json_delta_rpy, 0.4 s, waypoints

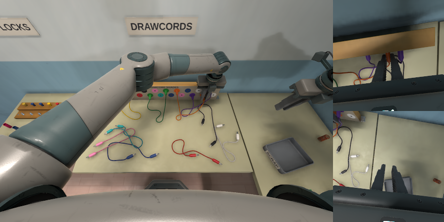R 452 -484 206, 21 0 -98, 0 -100 0, 20. L 622 -219 56, 10 0 -99, 0 -100 0, 12. Base. Head 0 56. Camera 126 -4 663, 56 0 -83, 0 -100 0

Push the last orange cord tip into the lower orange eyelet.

{"right": {"position": {"x": -0.2, "y": 0.0, "z": 0.1}}, "left": {"position": {"x": 6.1, "y": 0.0, "z": -0.1}, "rotation": {"roll": 0.0, "pitch": -0.3, "yaw": 0.0}, "grip": 0.00}, "base": {"forward": -0.2, "left": 0.0, "turn_left": 0.0}}
